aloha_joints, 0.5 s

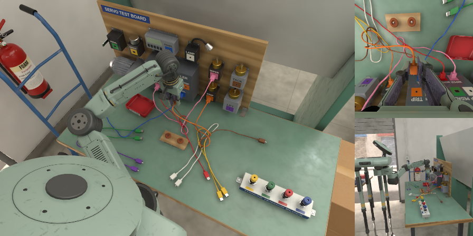R joints -68 104 73 99 -105 -100 -33, 707 131 164, 7 -1 -100, 4 100 -1, 17. Torso joints 597. Base. Camera 144 -228 1008, 48 30 -83, 45 -89 -6
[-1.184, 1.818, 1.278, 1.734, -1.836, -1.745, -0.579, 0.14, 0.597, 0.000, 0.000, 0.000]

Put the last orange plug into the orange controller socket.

[-1.067, 1.808, 1.351, 1.559, -1.770, -1.718, -0.541, 0.00, 0.597, 0.000, 0.000, 0.000]
